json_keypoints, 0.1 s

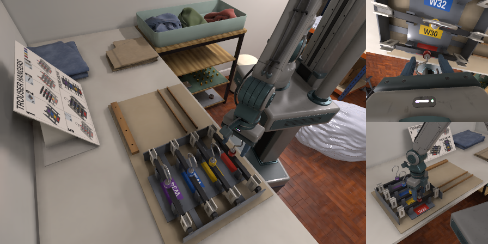R 347 308 121, 0 0 -100, 57 -82 0, 59. Base. Camera 602 630 647, -16 -64 -75, -98 20 4
{"arm": {"points": [347.1, 307.5, 241.0, 324.1, 339.9, 121.1, 369.4, 275.4, 120.8]}, "base": [0.0, 0.0, 0.000]}

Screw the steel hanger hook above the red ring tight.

{"arm": {"points": [347.3, 307.5, 240.9, 310.7, 322.6, 121.0, 383.4, 292.4, 120.8]}, "base": [0.0, 0.1, 0.000]}
